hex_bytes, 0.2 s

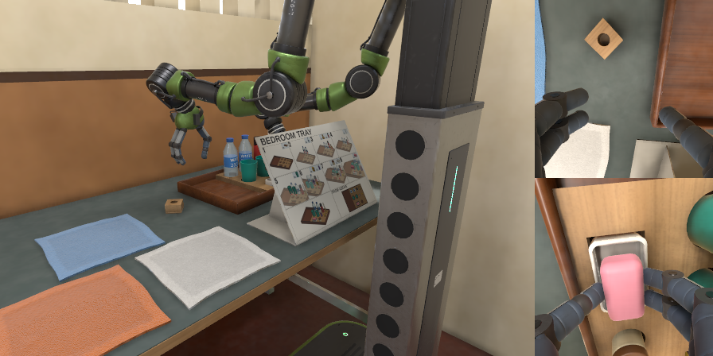R 38 382 1238, -4 99 12, -74 -11 66, 31, tips 0 -24 145, 12 24 146, -12 24 146. L -228 266 1026, 0 100 0, 70 0 72, 66, tips 0 42 145, 12 -41 146, -12 -41 146. Base. Camera 448, 0 31 95, 100 0 0

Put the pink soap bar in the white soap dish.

7FA80182E8407FA817DF080080080080080080080080080080080080080080080078F800800800800800800800800800800800800
